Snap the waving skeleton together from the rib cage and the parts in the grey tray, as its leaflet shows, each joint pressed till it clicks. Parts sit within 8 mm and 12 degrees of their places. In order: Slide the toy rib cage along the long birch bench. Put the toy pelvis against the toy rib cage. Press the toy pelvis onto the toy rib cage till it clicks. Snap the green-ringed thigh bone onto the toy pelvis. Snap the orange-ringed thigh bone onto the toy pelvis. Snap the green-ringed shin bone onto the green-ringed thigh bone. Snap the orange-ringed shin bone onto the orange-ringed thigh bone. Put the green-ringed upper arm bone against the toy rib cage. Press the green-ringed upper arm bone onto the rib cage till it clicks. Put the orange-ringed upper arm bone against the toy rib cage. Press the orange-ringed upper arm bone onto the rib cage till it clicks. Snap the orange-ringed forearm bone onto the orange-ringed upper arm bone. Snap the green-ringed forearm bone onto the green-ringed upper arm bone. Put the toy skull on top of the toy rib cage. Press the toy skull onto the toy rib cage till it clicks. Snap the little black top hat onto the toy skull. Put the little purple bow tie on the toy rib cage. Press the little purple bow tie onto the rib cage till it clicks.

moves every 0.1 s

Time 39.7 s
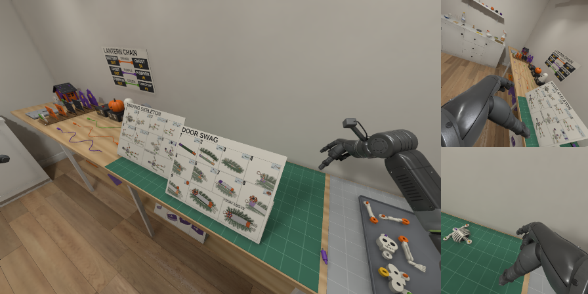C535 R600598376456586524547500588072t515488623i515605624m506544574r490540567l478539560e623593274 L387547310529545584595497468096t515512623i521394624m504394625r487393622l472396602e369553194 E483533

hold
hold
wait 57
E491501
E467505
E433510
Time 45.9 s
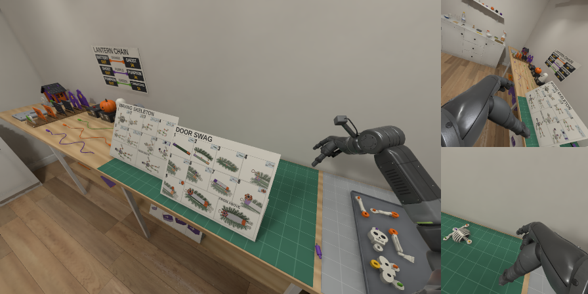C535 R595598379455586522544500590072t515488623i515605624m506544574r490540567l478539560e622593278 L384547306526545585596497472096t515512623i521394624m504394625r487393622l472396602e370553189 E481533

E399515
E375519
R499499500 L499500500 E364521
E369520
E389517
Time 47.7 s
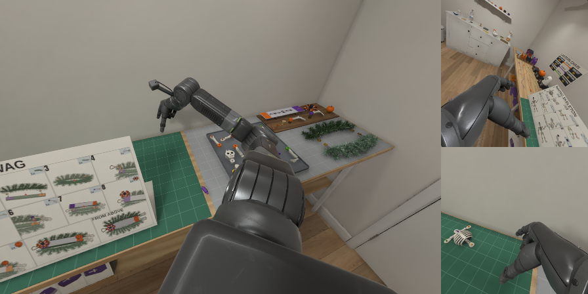C542 R435598396455587479459500591067t515491624i515602625m506544574r490540567l478539560e535588355 L365552180445539574578492562096t515512623i521394624m504394625r487393622l472396602e450561101 E431541

R447514497501500499500 L493544459512487499500
R445514496 L493544459512486499500e531563507
R445514493501500499500 L494543460512486499500e534554509
R445514491 L494543460512486499500
R446513489501500499500 L494542459512487499500
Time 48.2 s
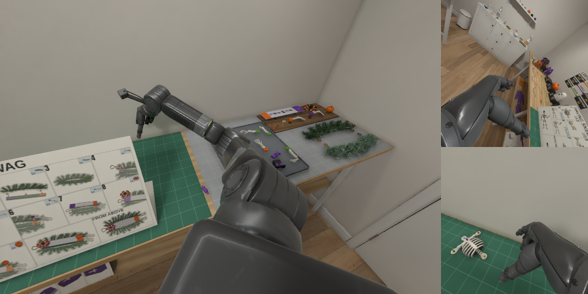C542 R410605394457588480459500591066t515492624i515602625m506544574r490540567l478539560e513591356 L362572161430526566563478575096t515512623i521394624m504394625r487393622l472396602e464590105 E431541

R446513487501500499500t500499500 L494542459512487500500
R446514485 L494543459512486499500e530536519
R447516484501501499500 L494543460513486499500e526531519
R450520483 L494542460512486499500e522527520
R454524483 L494542460512486499500e519527521
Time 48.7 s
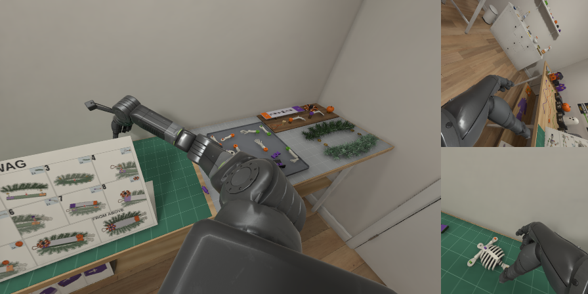C542 R386613387458589481459501591067t515491624i515602625m506544574r490540567l478539560e490593349 L359592141417515554545462580096t515512623i521394624m504394625r487393622l472396602e478607114 E431541

R461526484501500500500 L494542460512486499500e515525522
R470526487 L495541462512487499500e510523522
R480523491 L495539464512487500500e507520521
R489519494 L496534468510488500500e503516518
R495513498 L497526475508491500500e501511514
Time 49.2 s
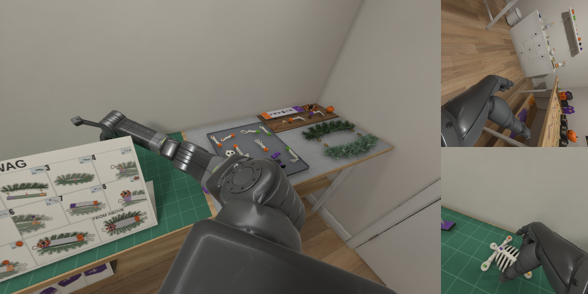C542 R375623382458589482459500591067t515491624i515602625m506544574r490540567l478539560e479595342 L357610123408506538529447579096t515512623i521394624m504394625r487393622l472396602e483617124 E431541

R499508499 L498518482505494499500
R500503500500500500500 L499509490503496499500
hold
hold
hold
hold
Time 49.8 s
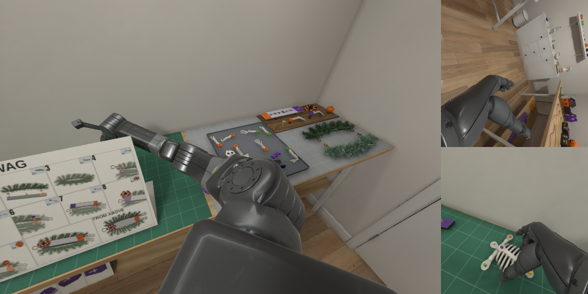C542 R375625381459589482459500591067t515491624i515602625m506544574r490540567l478539560e479595341 L356614119406506534525443579096t515512623i521394624m504394625r487393622l472396602e482619126 E431541

hold
R501499501 L501498501
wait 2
R501500500
L501499500
hold
R501500500
R501509499
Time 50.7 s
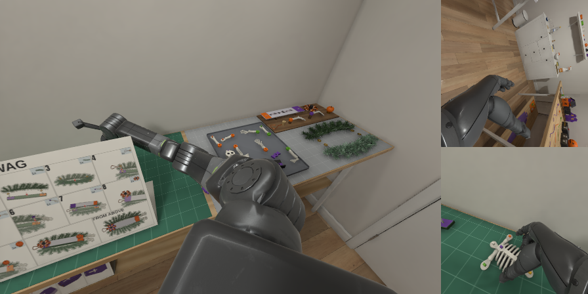C542 R375625382459589482459500591067t515491624i515602625m506544574r490540567l478539560e479596341 L356613120406506534525443579096t515512623i521394624m504394625r487393622l472396602e482619126 E431541

R501519498
R501523498
R501520499
R501512500
hold
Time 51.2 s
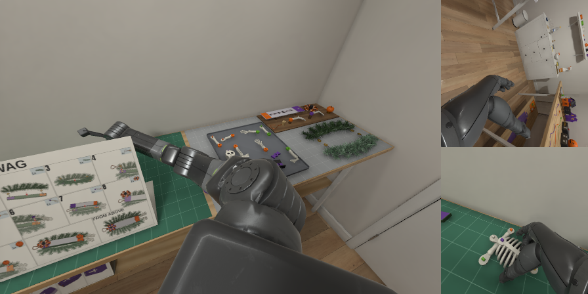C542 R375633381459589481459500591067t515491624i515602625m506544574r490540567l478539560e480599340 L356613120406506534525443579096t515512623i521394624m504394625r487393622l472396602e482619126 E431541

hold
hold
R500502500t500505500i500493500
R500504500
R500504500t500505500i500494500
Rt500504500i500494500
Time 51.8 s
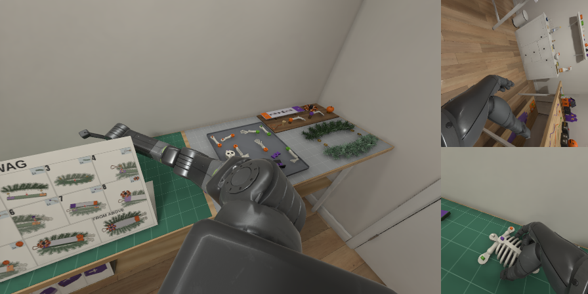C542 R375635381459589482459500591058t515496624i515595625m506544574r490540567l478539560e479599339 L356613120406506534525443579096t515512623i521394624m504394625r487393622l472396602e482619126 E431541

Rt500505500i500493500
Rt500506500i500494500
Rt500506500i500494500
Rt499506500i500494500
Rt499504500i500496500
Rt499509501i500492501m500500498r500501498l501501499
Rt500514501i501487500m500500497r500500497l501500497
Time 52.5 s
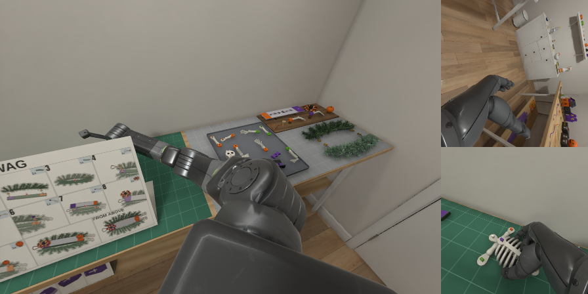C542 R375635381459589482459500591050t515501624i515587625m506544573r490540566l479539559e479599339 L356613120406506534525443579096t515512623i521394624m504394625r487393622l472396602e482619127 E431541

Rt500516501i501486500m500500497l501500497
Rm500500497r500500497l501500497
R502499501500500499500m500500497r500500497l501500497
R506495501m500500497
R517491502500503500500i500486499m500500497r500500497l500500498
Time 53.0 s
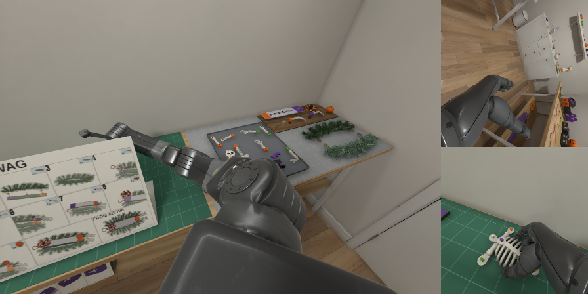C542 R377634381459589482459500591048t515502625i515587625m506544568r490540561l479539555e480599340 L356613120406506534525443579096t515512623i521394624m504394625r487393622l472396602e483619126 E431541

R533488503500506500500
R546489502500508500500m500500497r500501497l500500498
R552491501500508500500
R552495500500508500500m500500497r500501498l500501498
R552498499500509500500 L500499500
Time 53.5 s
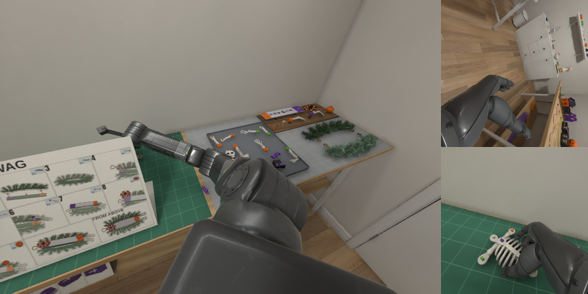C542 R398630382457589488471499596047t515503625i514586625m506544564r490540558l479540552e499604345 L356613120406506534525443579096t515512623i521394624m504394625r487393622l472396602e482619126 E431541

R551501497499509500500e550503507
R552504495499509500500m500501499r500501499l500501499
R547506494500508500500
R537508494500506499500
R525509496500504499500r500501499l500501499
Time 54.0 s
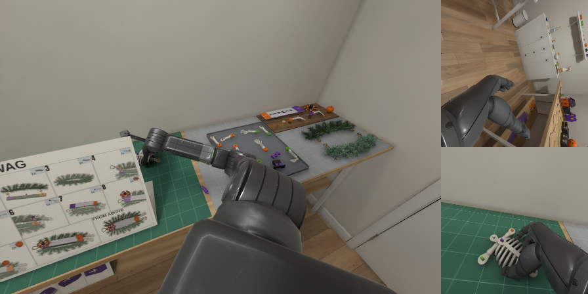C542 R419633380455589493484500599047t515503625i514586625m506545563r490541557l478541551e520605347 L356613120406506534525443579096t515512623i521394624m504394625r487393622l472396602e482619126 E431541

R513508498
R505506499500501500500
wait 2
R500503500
hold
Rt499510500i501490500r500501500
Rt499503500i500497500
Rt500499500i500501500r500499500
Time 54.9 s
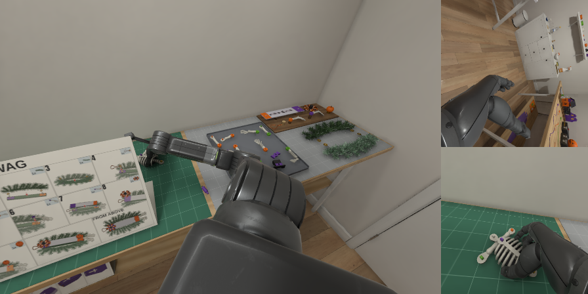C542 R421634380455589494485499599049t517502624i515586625m506545563r490543556l478542550e524606346 L356613120406506534525443579096t515512623i521394624m504394625r487393622l472396602e482619127 E431541

Rt500499500i500501500r500499500
Rt500498500i500502500
Rt500498500i500502500
Rt499494500i500507500m500500502r500500501l500499501
Ri500509500m500499505r500499504l500499503
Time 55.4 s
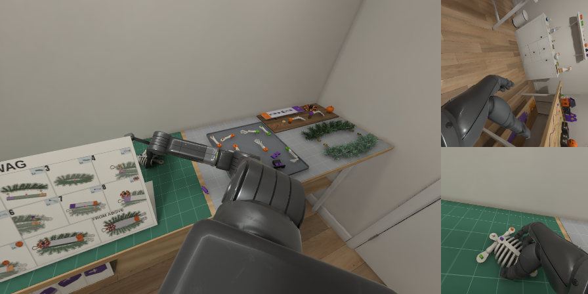C542 R421635380456589494485500599057t516497625i515592625m506545564r490542557l478541551e524606346 L356613120406506534525443579096t515512623i521394624m504394625r487393622l472396602e482619126 E431541

Rt499497500i500506500m500500506l501497504
Rt499501500m500500506r500499507l501499506
Rt499502500m500500506l501499503
Rm500499505
Rr500500502l500500502
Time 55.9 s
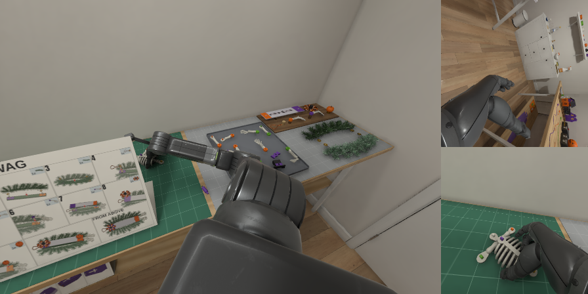C542 R421635380455589494485500599058t515497625i515596625m506544573r490540564l479539556e524606346 L356613120406506534525443579096t515512623i521394624m504394625r487393622l472396602e482619126 E431541

R499498500r500500502
R499496500
R500488501l500500502
R500480501
R499474501
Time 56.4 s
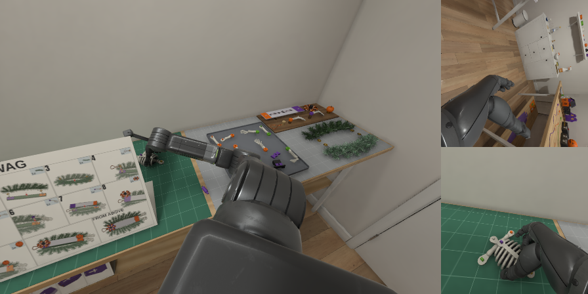C542 R421630380455589494485499599058t515497625i515596625m506543574r490540566l478539559e524605347 L356613120406506534525443579096t515512623i521394624m504394625r487393622l472396602e482619126 E431541

R499475500
R499484500
hold
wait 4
R499500500
hold
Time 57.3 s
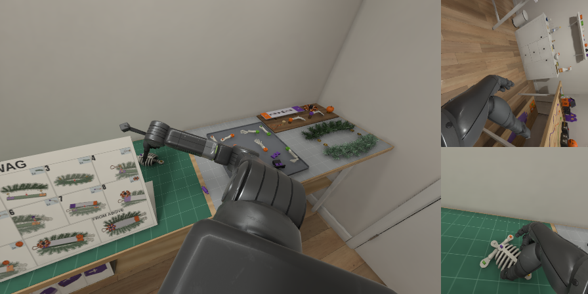C542 R421624380455589494485500599058t515497625i515596625m506543574r490540566l478539560e522603348 L356613120406506534525443579096t515512623i521394624m504394625r487393622l472396602e482619126 E431541

hold
R506493499499498500500t500505500i500494500e509492505
R516487497499495500500t500511500i500488500
R532483494500490500500t500511500i500487500
R543486490500486500500t500511500i500488500e555476503
R548489486500483500500t500511500i500489500e558489490
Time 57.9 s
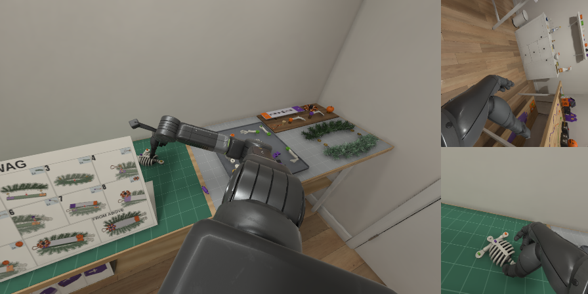C542 R432620378456589489475500597040t515509625i515583625m506543574r490540566l478539560e536596351 L356613120406506534525443579096t515512623i521394624m504394625r487393622l472396602e482619126 E431541

R549493483499482500500t500510500i500495500e554501479
R549497482499482500500t500508500i500495500
R549499481499482500500t500501500i500495500 L498500500500500500500
R548500479500482500500i500498500
R548500477500481500500t500501500i500498500
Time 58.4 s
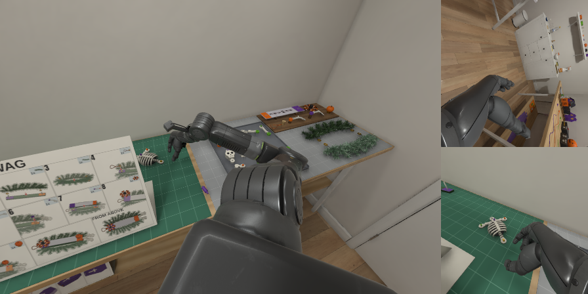C542 R455617369461589476448500585026t515517625i515574625m506543574r490540566l478539560e559597338 L356613120406506534525443579096t515512623i521394624m504394625r487393622l472396602e482619126 E431541

R546500474500481500500t501509499i501493499m500500499r500500499l501500499
R543500473499481499500t500502500i500501500m500500501r499500500l501500500
R536500476499484499500i500502500m500500501
R526500482499488500500m500500501r500500501
R514500490499493500500
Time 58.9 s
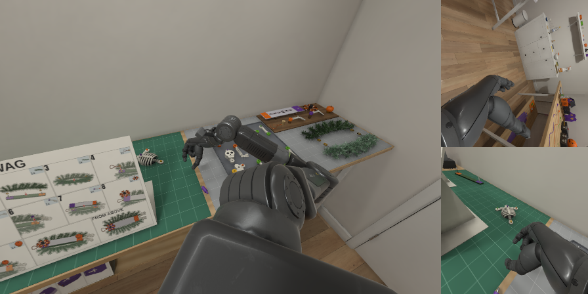C542 R474617357469589467427500569024t515520625i515574625m506543575r490540566l479539560e573598324 L356613120406506534525443579096t515512623i521394624m504394625r487393622l472396602e481619127 E431541

hold
L499500501
hold
hold
B500499496
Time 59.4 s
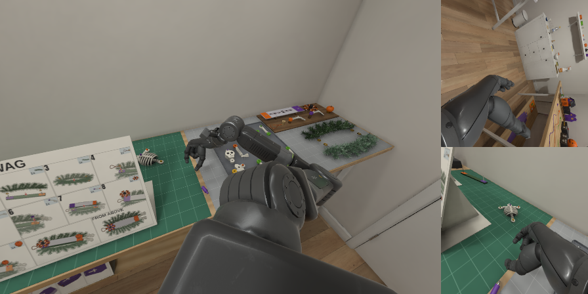C542 R475617356470589466425500566025t515519625i515575625m506543575r490540566l479539560e574598322 L356613120406506534525443579096t515512623i521394624m504394625r487393622l472396602e481619126 E431541

B499498483
B498495465
B497493449
B496491439
B495490434
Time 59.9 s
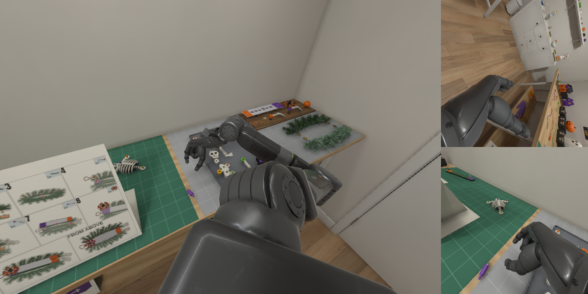C542 R476617356470589466425501567025t515519625i515575625m506543575r490540566l479539560e574598323 L356613120406506534525443579096t515512623i521394624m504394625r487393622l472396602e482619127 E431541

B496490436
B497492446
B497495459
B498497478
hold
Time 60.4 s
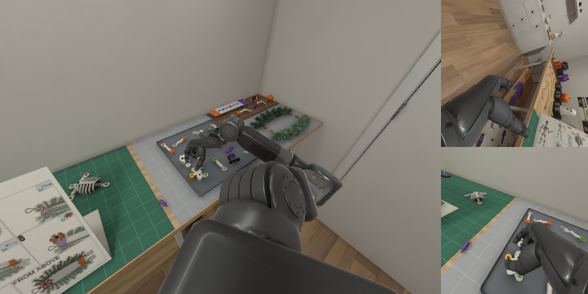C542 R475617356470589465425500567025t515519625i515575625m506543575r490540566l479539560e574598322 L356613120406506534525443579096t515512623i521394624m504394625r487393622l472396602e481619126 E431541

hold
hold
hold
hold
R500507501
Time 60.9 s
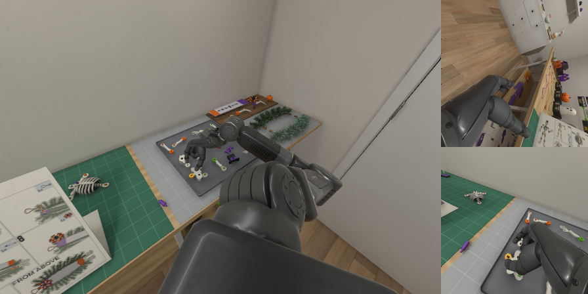C542 R475617356470589466425500567025t515519625i515575625m506543575r490540566l479539560e574598322 L356613120406506534525443579096t515512623i521394624m504394625r487393622l472396602e481619127 E431541

R500515502
R499521502
R499521501501500500500
R499516501
R499509501
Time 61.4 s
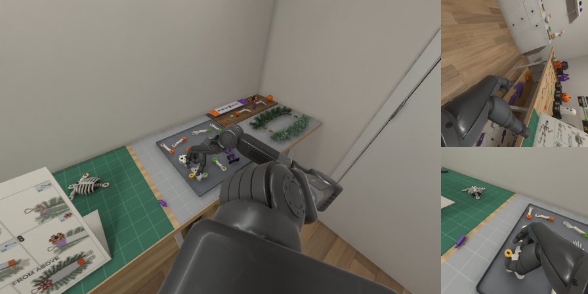C542 R476626357470589466425500567025t515519625i515575625m506543575r490540566l479539560e574601320 L356613120406506534525443579096t515512623i521394624m504394625r487393622l472396602e481619126 E431541

R499503501
R499501500
hold
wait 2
R496507497500501500500t500507500i500496500
R494515495500502500500
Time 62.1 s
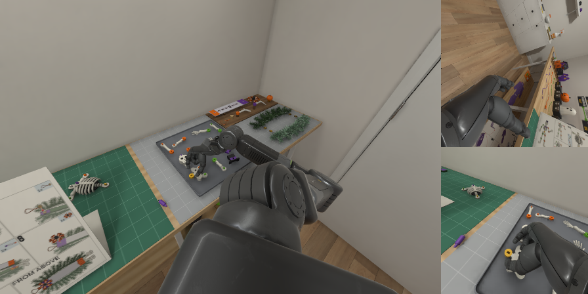C542 R475627357470589466426500567024t515520625i515574625m506543575r490540566l479539560e574601319 L356613120406506534525443579096t515512623i521394624m504394625r487393622l472396602e481619127 E431541

R494518495i500496500
R497515498t500506500i500496500
R498509500t500505500i500496500
Rt500505500i500496500
Rt500505500i500496500
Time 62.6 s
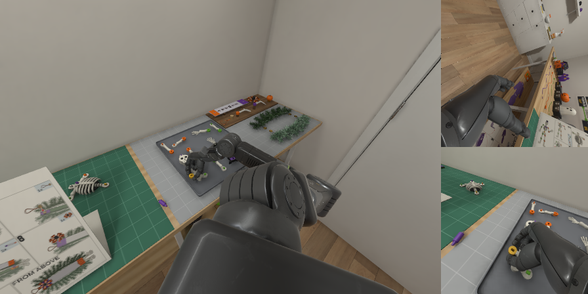C542 R474633355469589467427500568012t515529625i516569625m506543574r490540566l479539560e573604317 L356613120406506534525443579096t515512623i521394624m504394625r487393622l472396602e481619127 E431541

Rt500505500i500496500
R500500500t500505500i500495500
Rt500501500i500499500
Rt500507497i500493498m500500499r500500499l500500499
Rt501513495i502487496m500500497r500500497l500500497
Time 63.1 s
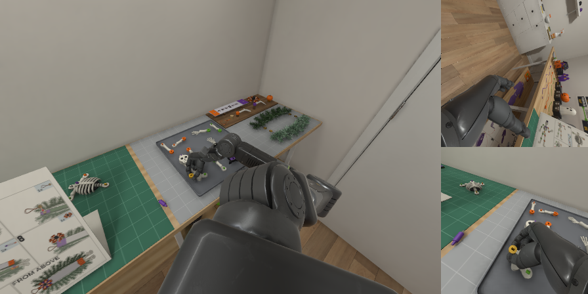C542 R474633355469589467427500568007t516533625i516566626m506543574r490540566l479539560e574604317 L356613120406506534525443579096t515512623i521394624m504394625r487393622l472396602e481619127 E431541

Rt501517493i502483494
R498493501m500500497r500500497
R495482502500501500500t501516495m500500497r500500497l501501498
R486468504500503500500m500500497l501501498
R474459506500506500500t501514496i502487496m500500497r500500497l501501498
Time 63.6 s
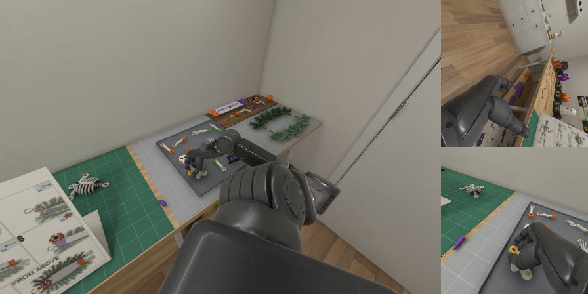C542 R472628356468589467428500569005t515534624i515564625m506543570r490540561l479540556e572603320 L356613120406506534525443579096t515512623i521394624m504394625r487393622l472396602e481619127 E431541

R461461508500508499500t501509497i502492498m500500497r500500497l500500498
R449470508500511500500t500507498i501494499m500500497l500500498
R442482506500512500500m500500497r500501497l500500498
R438492503500513500500t501508498i501492498m500500497l500501498e455484547
R439497499500512500500t501510497i501490497m500501498e452484542
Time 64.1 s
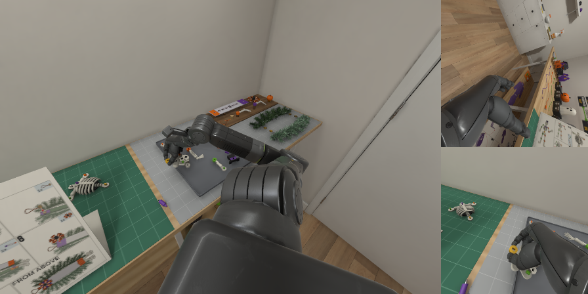C542 R449615358464589473440500580006t515534624i515565625m506544565r491541558l479541552e556598341 L356613120406506534525443579096t515512623i521394624m504394625r487393622l472396602e481619126 E431541

R442500496500512500500t501511497i501488497m500501498r499501499
R445500493500511500500t502514496i502486496l500501499
R446500490500511501500t502516495i503485495m500501499r499501499
R445501487500511501500t502517494i503484494r500501499
R443505483500511500500
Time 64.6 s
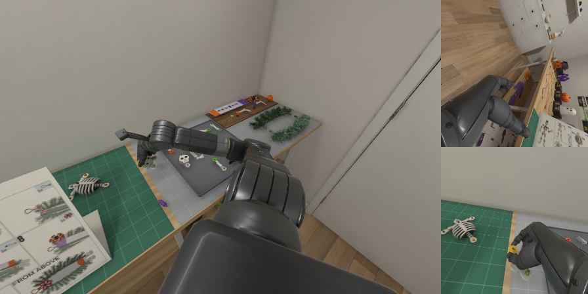C542 R423616355460589480456501590005t516534624i516564625m506545563r490542556l478542551e529598351 L356613120406506534525443579096t515512623i521394624m504394625r487393622l472396602e482619126 E431541

R442510480500510500500t501514496i501487496r500501499
R445519478501510500500t501515495i502485496
R452527478501509500500t501516494i502484495
R466531483501506500500
R481529490500504501500
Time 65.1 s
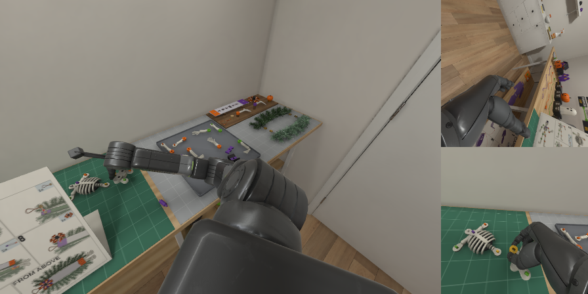C542 R400625345458590486470500595005t516535624i515564625m506545563r490543556l478542551e502610340 L356613120406506534525443579096t515512623i521394624m504394625r487393622l472396602e482619127 E431541

R493519497
Rt500510497i502489497
Rt500506498i501493498
hold
Rr500500501
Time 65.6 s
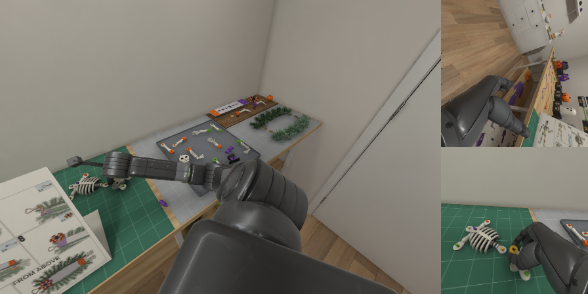C542 R398630344456589487471500596006t515534624i515565625m506545563r490543556l478542551e501613338 L356613120406506534525443579096t515512623i521394624m504394625r487393622l472396602e482619127 E431541

Rm500500501
hold
R501500501
hold
R501499501
hold
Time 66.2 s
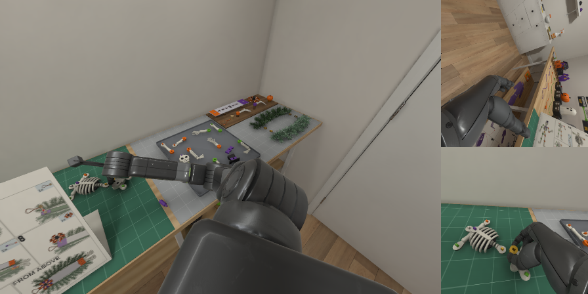C542 R398630345456589487471500596006t515534624i515565625m506545563r490543556l478542551e501613338 L356613120406506534525443579096t515512623i521394624m504394625r487393622l472396602e482619127 E431541

hold
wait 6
R492501499502498497500
R485502497503496494500
R479502495504494493500
R480502496504494493500
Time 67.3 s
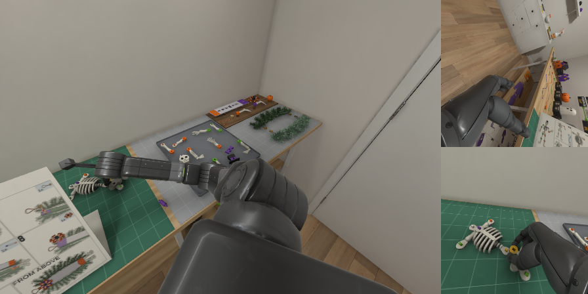C542 R394630343462592488467499594006t515534624i515565625m506545563r490543556l478542551e495611337 L356613120406506534525443579096t515512623i521394624m504394625r487393622l472396602e482619127 E431541

R487503497
R495504499
R500505500
R501506501
R500507501
